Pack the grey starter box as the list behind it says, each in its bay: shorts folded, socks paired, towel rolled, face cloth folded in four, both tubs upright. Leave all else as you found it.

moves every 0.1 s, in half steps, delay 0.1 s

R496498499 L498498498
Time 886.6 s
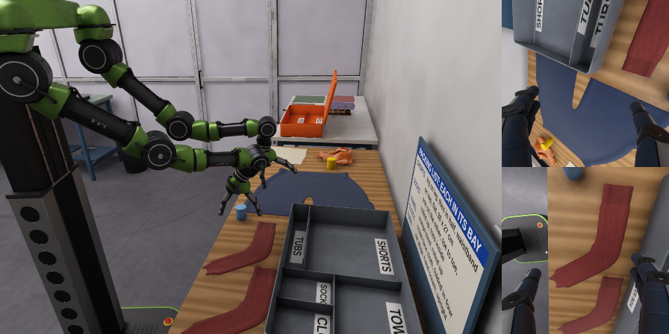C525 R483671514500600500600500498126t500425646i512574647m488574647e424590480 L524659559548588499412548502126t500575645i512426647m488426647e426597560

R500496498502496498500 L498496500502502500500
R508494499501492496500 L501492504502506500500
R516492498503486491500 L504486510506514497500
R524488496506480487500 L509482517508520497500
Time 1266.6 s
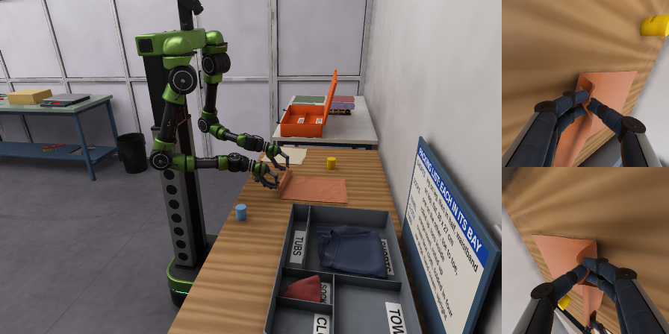C525 R521696608564577505425561525000t500494646i512505647m488506646e389644595 L538697660558579479579439490000t500510645i512496647m488496646e429647729

R439546514501496506500 L443542513
R441540513 L446536515501500504500
R445532513501498504500 L447528512501500504500
R455524509 L457520511501500504500
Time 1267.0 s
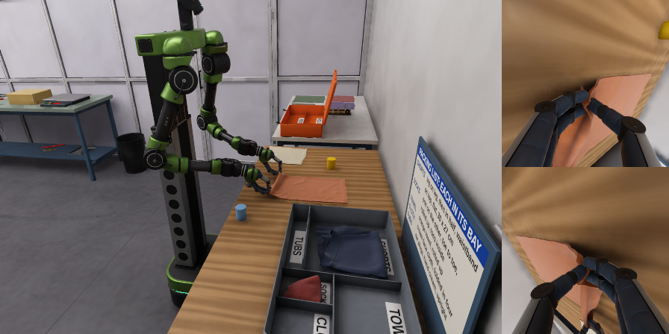C525 R510703610562579506423559524000t500494646i512505647m488506646e384641590 L529704662556580479580441490000t500510645i512496647m488496646e427645736

R467516507 L467514509
R481510505502500502500 L481508505
R490504502
hold
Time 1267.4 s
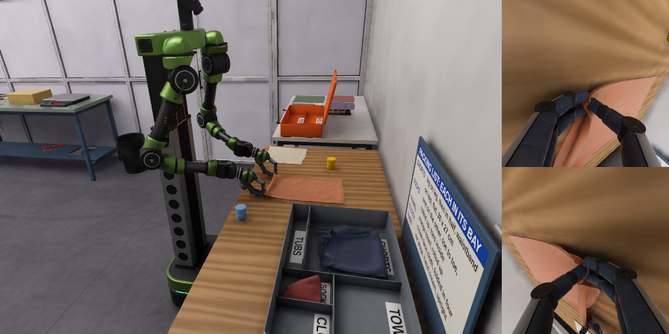C525 R506706611561579507422558524000t500494646i512505647m488506646e382639587 L524706663555581479581442490000t500510645i512496647m488496646e427644739

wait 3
R500500500
R502502500 L500500500
L502502500
hold
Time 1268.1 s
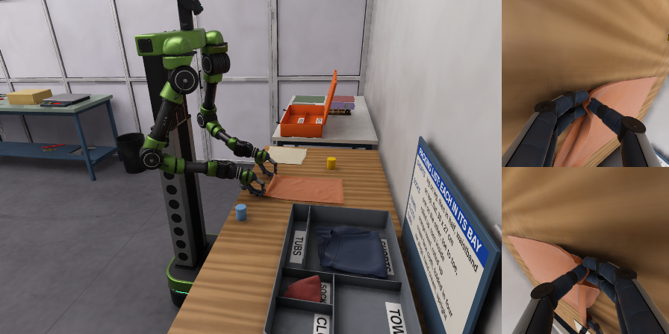C525 R506706611561579507422558525000t500494646i512505647m488506646e382639588 L524706663555581479581442490000t500510645i512496647m488496646e427644739

L500500500
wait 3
R498498500499500504500t500522486i500483491m500484491 L498500502501500506500t500478488i500516491m500515491
R496498499499502508500t500505495i500499497m500498497 L496498503502500510500t500494496i500501497m500500497
R496496499500502512500t500485499i500516500m500515500 L497496505504498512500t500512500i500483500m500482500
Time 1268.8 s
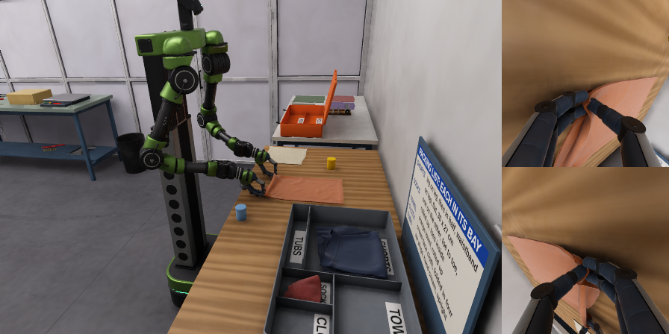C525 R506706611560580507421557524000t500494646i512505647m488506646e382640587 L524706663554582480582444489000t500510645i512495647m488496646e427644739

R494496499500502514500t500478500i500523500m500521500 L497496505504498512500t500519501i500481500m500477500
R496496501498502514500t500475501i500524501m500523501 L497496505504498512500t500522502i500477500m500477501
R496496501498502512500t500486501i500513501m500513501 L496496503504500512500t500512501i500486500m500487500
R496498501500502512500t500495500i500504500m500505500 L496496503504500512500t500504500i500494500m500495500
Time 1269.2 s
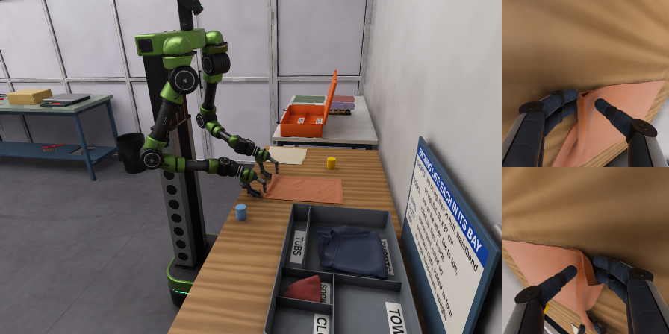C525 R505705611553585505417550525037t500472645i512526646m488527646e383640588 L523705664548586482586450489037t500528645i512475646m488474647e426644738

R494498501500502512500i500502500 L495498505504500512500
R496496499500502512500t500501500m500499500 L495498505504498512500t500499500m500501500
R494496501500502512500i500501500 L495496505504498512500
R494496499500502514500 L496496503504498512500
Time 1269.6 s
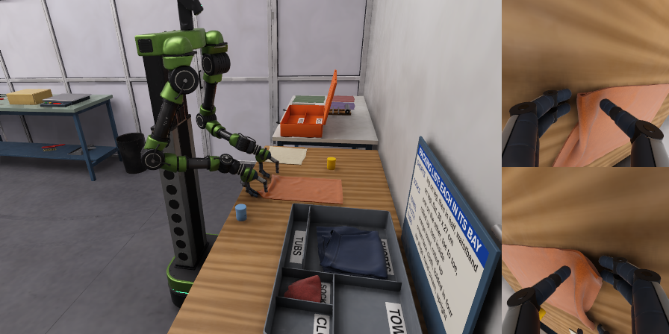C525 R504705611547588505414544526041t500470645i512528647m488528646e384640588 L522705664542590484589456488041t500530645i512472646m488472646e426644737

R494496501498502514500 L496498503504500512500
R496498499498502512500 L497498505504498512500
R496496501500502512500 L495496505502498512500
R501488504502502514500 L490488498500500512500
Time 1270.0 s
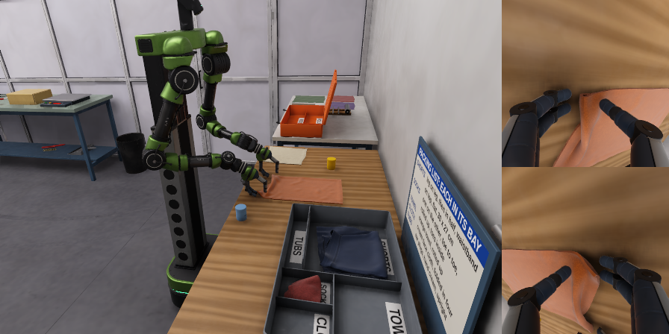C525 R503705611539592503411537527040t500471645i512529647m488528647e385641589 L522705665535593487592463488040t500529645i512472646m488472646e426645735

R504480512502502514500 L486480488498502514500
R506474515504500514500 L483472482498504514500
R507472517504500514500 L483472480499504516500
R508472515504500515500 L483470480497504517500
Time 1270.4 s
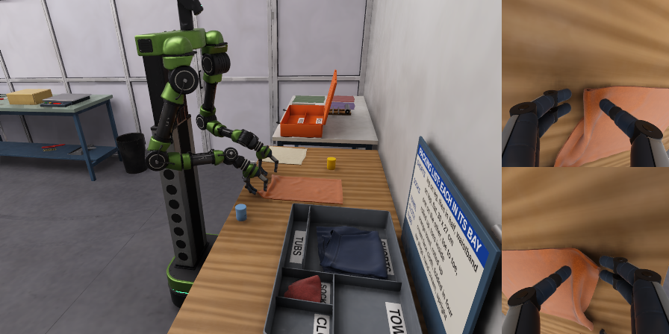C525 R503701613532595505409529528040t500471645i512529647m488528647e388643590 L519701663527595486595471488040t500529645i512472646m488472646e427645734

R508474515504500514500 L485472482496504515500
R504482512504500510500 L490482487498502510500
hold
L498498498
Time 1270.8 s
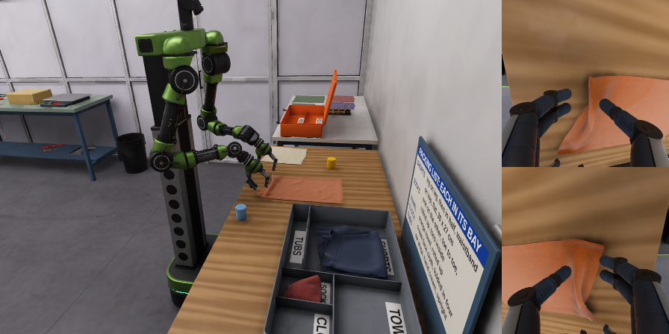C525 R504697615525597507407522529040t500471645i512529647m488528647e392645591 L517697660519597483597479486040t500529645i512472646m488472646e428646733

L498498500
hold
R500500498 L499500496500502498500
R495500493502502500500 L506504475501510492500
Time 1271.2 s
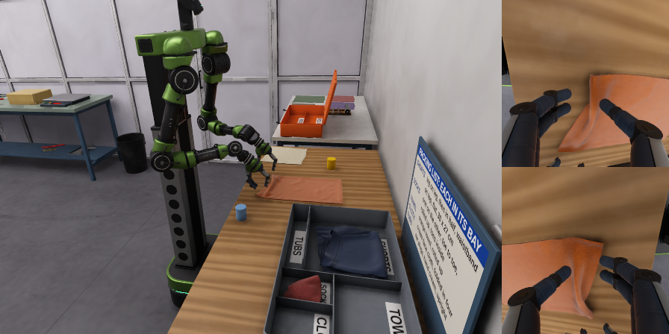C525 R504697615524597507407521529040t500471645i512529647m488528647e392645591 L517697660519597483597479486040t500529645i512472646m488472646e428646733

R490500487504504499500 L512506449501520484500
R487498484506506499500 L518508432500526476500
R487500482508506497500 L517508427500528474500
R487500482508506497500 L517510427500530474500
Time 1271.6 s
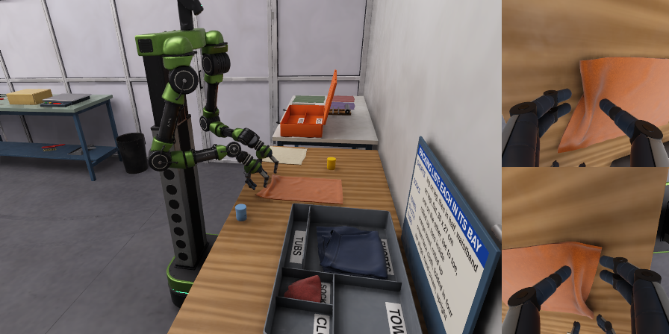C525 R503697613525596510408521533040t500471645i512529647m488528647e389643592 L520699650528594481591467473040t500529645i512472646m488472646e433647732

R485500482506506497500 L517510430500528476500
R490498487 L511516454501520484500
L505522477
L501528494
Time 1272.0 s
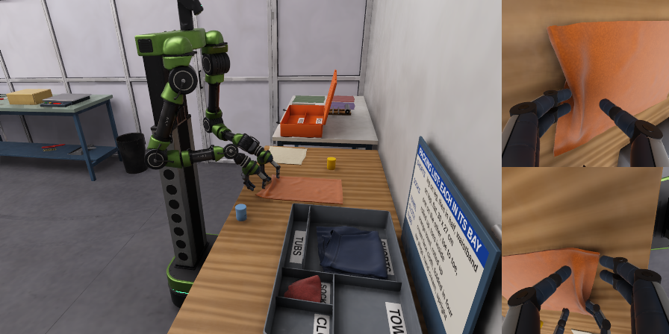C525 R501697610527596512409521536040t500471645i512529647m488528647e386642594 L522701640536591478582458461040t500529645i512472646m488472646e437649729

L498528500
L491520507498498498500
L482510513498496500500
L476502516500494500500
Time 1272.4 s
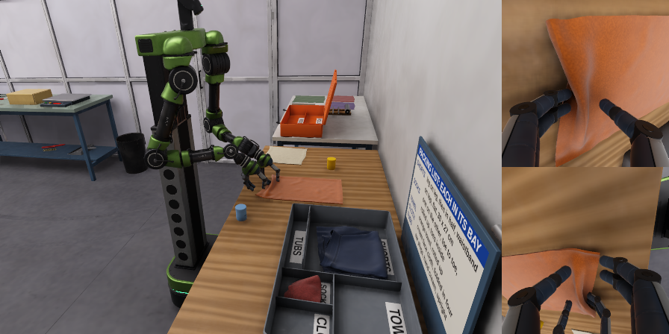C525 R501697610527596512409521536040t500471645i512529647m488528647e386642594 L521705641536590477582458462040t500529645i512473646m488472646e437648730

L474500518500494500500
L474500518500494500500
L474500518500494500500
L474500518500494500500
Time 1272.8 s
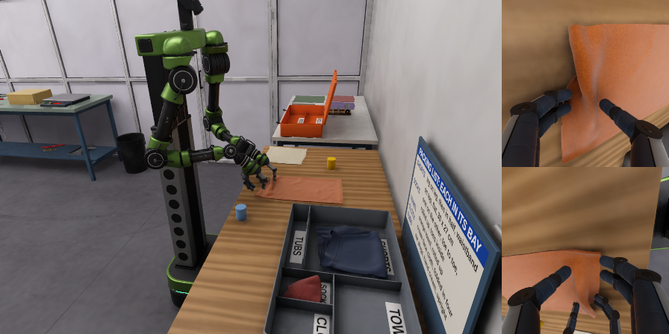C525 R501697610527596512409521536040t500471645i512529647m488528647e386642594 L516705644537590479584458465040t500529645i512473646m488472646e436647734

L476500518500494500500i500499501
hold
L493500507
L498500502i500498500
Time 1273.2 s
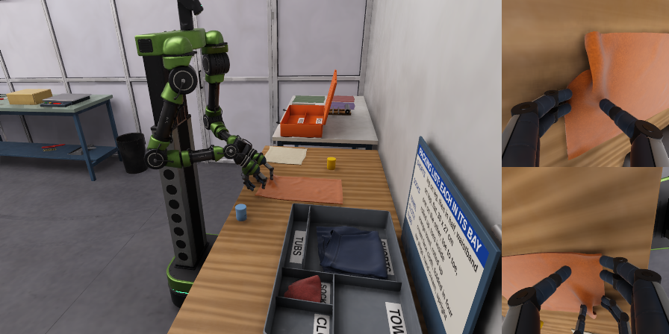C525 R501697610527596512409521536040t500471645i512529647m488528647e386642594 L513705646538590480584458467039t500529645i512473647m488472646e436646737

hold
hold
L509482507492506503500
L523468515485512506500
L538470520481516507500
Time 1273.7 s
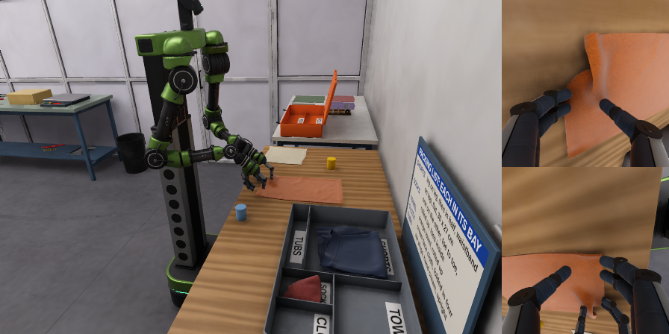C525 R501697610527596512409521536040t500471645i512529647m488528647e386642594 L515703647535590476584458466040t500529645i512471647m488472646e433646737

L548486521481514507500i500501500
L543504518486510504500i500501500
L528520510492504501500
L507524509
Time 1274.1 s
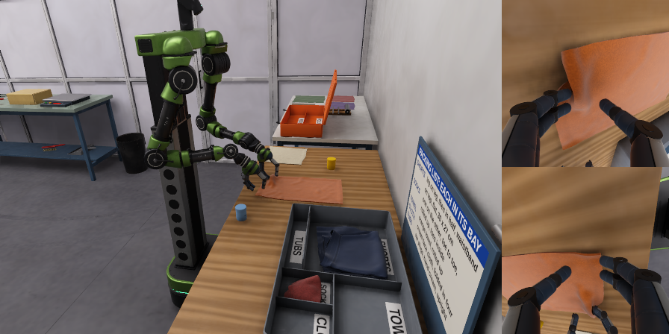C525 R501697610527596512409521536040t500471645i512529647m488528647e386642594 L522702650530589465583458464040t500529645i512472647m488472646e426646731

L492516513498498498500
L483506519500496498500
L479500521500494500500
L479498520500494500500i500499500
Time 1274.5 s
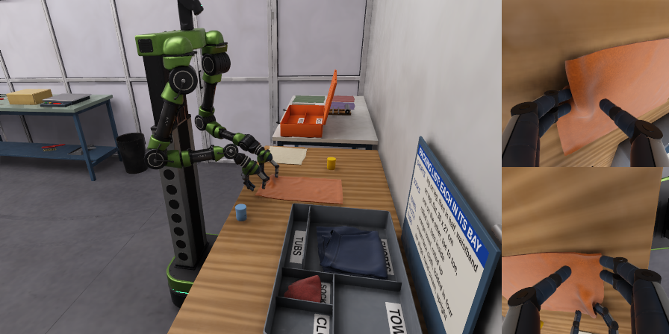C525 R501697610527596512409521536040t500471645i512529647m488528647e386642594 L520704653531589465584457466039t500529645i512473646m488472646e424644733

L479500521500494500500
L479500521500494500500
L479500520500494500500
L482500517
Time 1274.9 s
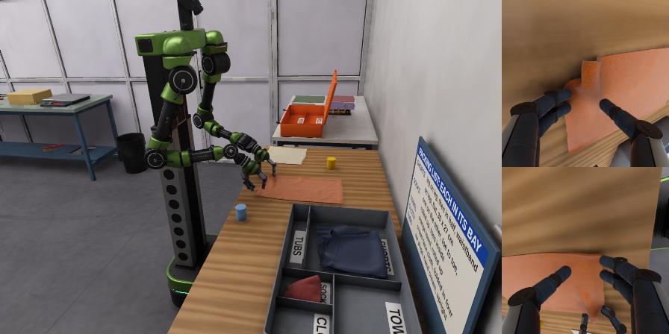C525 R501697610527596512409521536040t500471645i512529647m488528647e386642594 L516704657532589466585458469040t500529645i512473646m488472646e421642737

hold
hold
hold
R500502502i500499500m500499500 L500498500500498502500t500499500i500501500
R500508512499498506500t500505500i500495500m500495500 L502490500505494507500t500498500m500501500
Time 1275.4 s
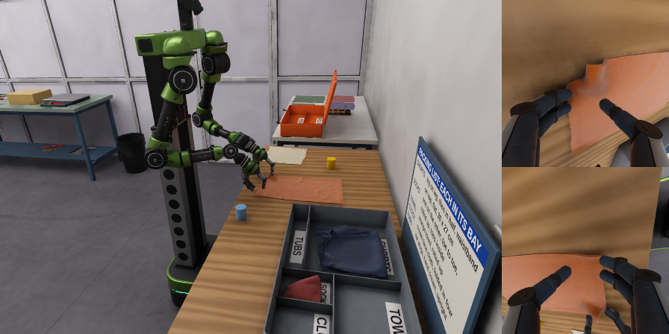C525 R501697610527596512409521536040t500471645i512529647m488528647e386642594 L515705658532589467585458470040t500529645i512473646m488472646e420642738

R500514524498498510500 L502482502508490513500t500490497i500507498m500507498
R501518532496496515500t500501500i500499500m500499500 L498484502513488520500t500498500i500501500m500501500
R504520536497498517500t500505499i500496499m500495499 L493496505516486528500t500490497i500508498m500508498
R504520536497496517500t500501500i500499500m500499500 L489504506519486531500t500501501i500501501m500501501
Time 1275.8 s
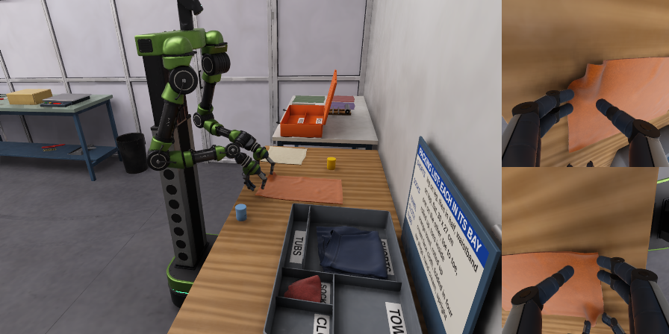C525 R501700614520597510407516534033t500474645i512525647m488524647e391644591 L515702658526593474591467473031t500524644i512476646m488476646e424643736

R502520536497496517500t500505499i500496499m500496499 L485510508519486533500t500495499i500504500m500504500
R502520536497496517500t500508498i500493499m500494499 L485510508519484531500t500504502i500498502m500499502
R501520532496498515500t500499500i500500501m500501500 L487510508519486529500i500499501m500499501
R499520522498498510500t500497501i500502501 L491512505513490520500
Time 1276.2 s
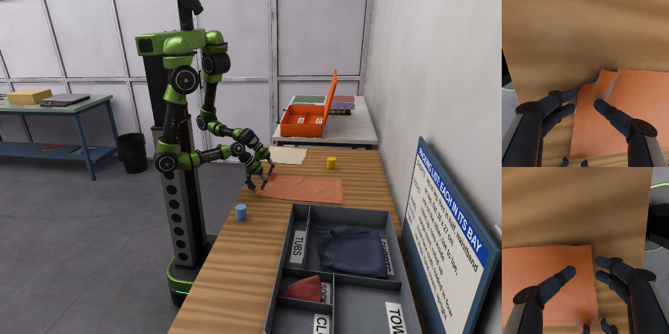C525 R501704621510599508405507532022t500481644i512520646m488519646e399647591 L512704660509599486597488480027t500522645i512478646m488478646e429647731

R500520512 L496514503
R499520504 L498518500503498504500
R498516500500500500500 L498518500
R498510500
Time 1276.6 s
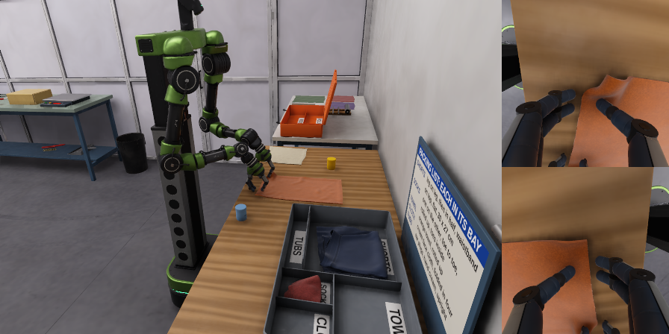C525 R501707623507600507405504531029t500477645i512523647m488523646e401648591 L511707661503600491598496482030t500524646i512478647m488477647e431647729

hold
Li500499500
R500502500
Rt500499500 Lt500499500
Rt500504500i500496500m500497500 Lt500495500i500504500m500504500
R502502500m500496500 L502502500m500505500
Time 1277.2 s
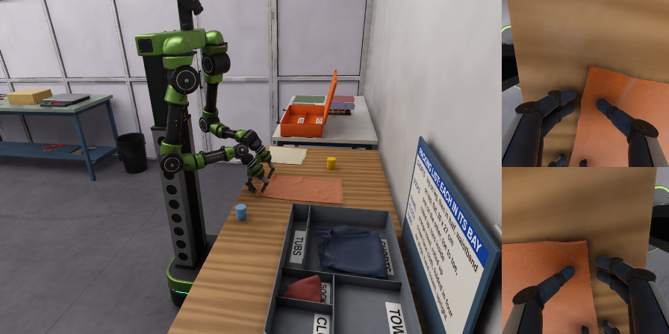C525 R501708623506600507405504531029t500477645i512523646m488523646e401648591 L511708661503600491598496482029t500524646i512478646m488478647e431647729

R504502499500500498500t500505500 L504502499t500495500m500505500
R506502497t500505500i500496500m500496500 L506502499500500498500t500495500i500504500m500505500
R508502497500500498500t500505500i500496500m500496500 L506500499t500495500i500504500m500505500
R508500497500500498500t500505500i500496500 L508500499t500495500i500504500m500505500
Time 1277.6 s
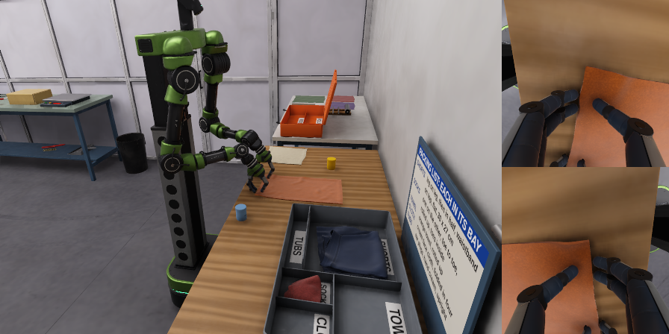C525 R502708622507599507405505531018t500482645i512518646m488518646e402648591 L512708661503600491598495482017t500518646i512483646m488484647e432648729

R508500497t500505500i500496500m500496500 L508500499500500498500t500495500i500504500m500505500
R506500497500500498500t500505500i500496500m500496500 L508500499t500495500i500504500m500506500
R506500497499500496500t500505500i500496500 L506500499499500496500t500495500i500504500m500506500
R506500497t500505500i500496500m500496500 L506500499t500495500i500505500m500506500
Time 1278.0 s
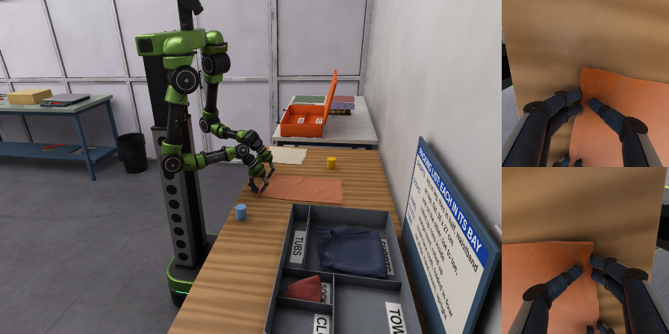C525 R503708622509599507405506531008t500488645i512514646m488514646e402648592 L514708660504599491598494482007t500512646i512486647m488489647e432648728

R506500499t500505500i500496500m500496500 L506502499t500495500i500505500m500506500
R504500499t500505500i500496500m500496500 Lt500494500i500505500m500506499
Rt500505500i500495500m500496500 Lt500494500i500505500m500507500
Rt500505500i500495500m500495500 Lt500496500i500506500m500507499
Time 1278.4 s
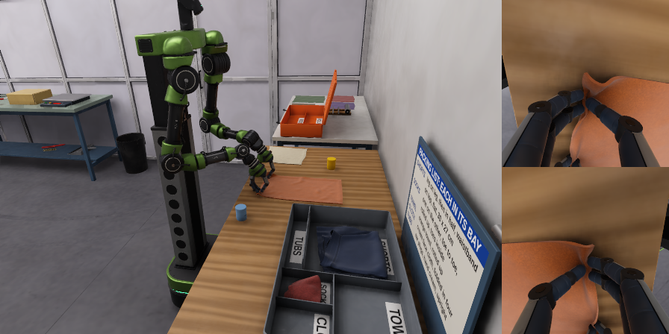C525 R504708622509599507405507531001t500493646i512511647m488511647e402648592 L515708660505599491598493482000t500508647i512490647m488492648e432648728

Rt500506500i500495500m500495500 Lt500499499i500507499
Rt500501499i500494499m500494499 Li500508499m500503498
Ri500493499m500493499 Li500508499
Ri500492499m500492499 Lt500495498i500503498m500505497
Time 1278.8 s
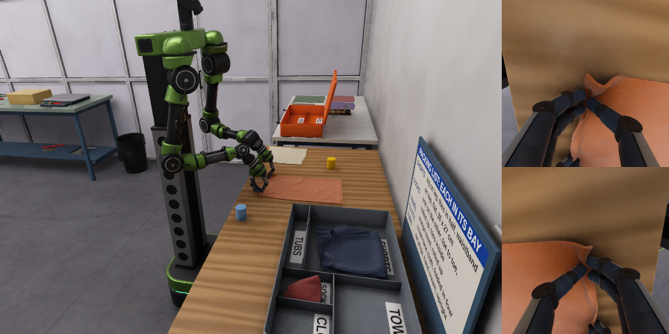C525 R504708622510599507405507531000t500492647i512508648m488509648e402648592 L514708660505599491598493483000t500510647i512493648m488494648e432648728

Ri500492499m500492499 Lt500486494i500509495m500513495
Ri500497499m500497499 Lt500477488i500516491m500519491
Rt500513494i500490495m500490495 Lt500472484i500521489m500524488
Rt500523488i500483491m500483491
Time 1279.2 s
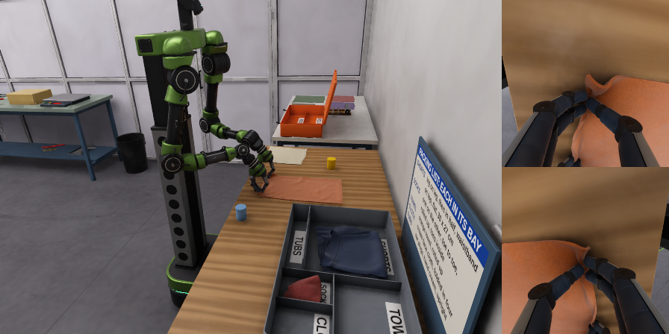C525 R504708622509599507405507531000t500491646i512506648m488506648e402648592 L515708660505599491598493482000t500508646i512496646m488496647e432648728

Rt500529483i500478488m500478488
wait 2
Rt500526485
R500500498 L500500500
R500496498 L500494502
R500488498501498504500 L500486502501500504500
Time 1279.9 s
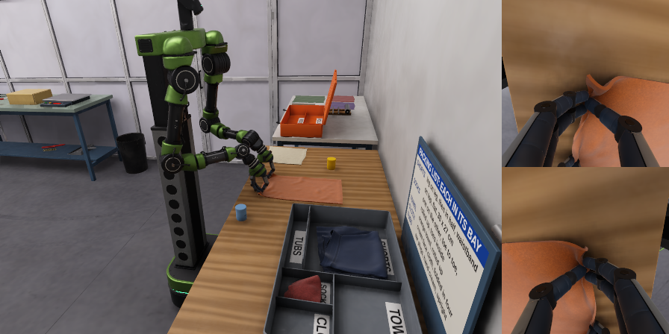C525 R504708622509599507405507531000t500493646i512505647m488505647e402648592 L515708660505599491598493482000t500508646i512497646m488496647e432648728

R500478500501498506500 L500478502501498506500
R504470499504498510500 L504472499502498510500i500516491
R510468496504498515500 L512468498503498518500
R517468495508498523500 L518468497504498524500
